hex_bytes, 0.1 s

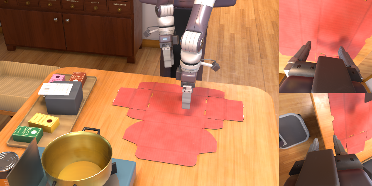R 122 723 1302, 10 94 -33, -24 -30 -92, 50. L 172 731 1056, 0 100 -1, 22 1 98, 94. Base. Camera 789, 0 56 83, 100 1 0

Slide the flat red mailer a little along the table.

8307D27FD7F28187C87787FC802800800800800000800800800
